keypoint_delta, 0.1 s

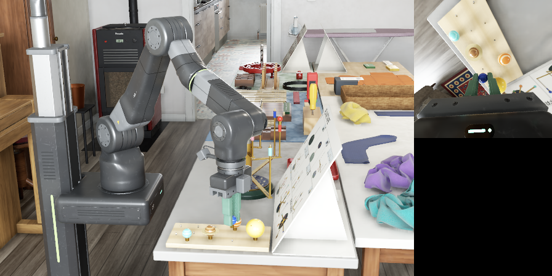R 45 581 1292, 0 100 1, 60 -1 80, 21. Camera 1435, -1 28 96, 100 2 0

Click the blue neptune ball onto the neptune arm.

R503451509511499516487500483
